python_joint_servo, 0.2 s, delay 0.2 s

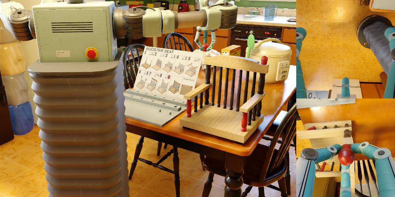R joints 103 84 -93 96 -130 123 -141, 388 -546 357, 0 1 -100, 36 -93 -1, 20, tips 0 -16 146, 16 10 145, -15 9 146. L joints 115 42 -97 91 -114 123 -84, 511 253 465, 0 0 -100, 0 -100 0, 142, tips 0 82 147, 71 -41 147, -71 -41 147. Torso joints 468. Base. Camera -1219 -295 712, 93 2 -36, 2 -100 -2
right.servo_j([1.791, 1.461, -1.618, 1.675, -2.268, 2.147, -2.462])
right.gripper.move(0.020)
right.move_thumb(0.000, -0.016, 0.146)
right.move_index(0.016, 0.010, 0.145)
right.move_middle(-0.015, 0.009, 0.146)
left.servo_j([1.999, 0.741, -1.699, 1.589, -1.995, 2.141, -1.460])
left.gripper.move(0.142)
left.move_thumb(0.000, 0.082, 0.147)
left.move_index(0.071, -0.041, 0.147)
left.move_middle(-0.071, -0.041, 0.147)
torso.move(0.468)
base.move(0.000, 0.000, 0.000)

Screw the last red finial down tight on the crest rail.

right.servo_j([1.784, 1.486, -1.630, 1.632, -2.279, 2.135, -2.612])
right.gripper.move(0.005)
right.move_thumb(0.000, -0.002, 0.139)
right.move_index(0.001, -0.001, 0.136)
right.move_middle(0.003, 0.000, 0.135)
left.servo_j([1.998, 0.742, -1.699, 1.588, -1.995, 2.141, -1.461])
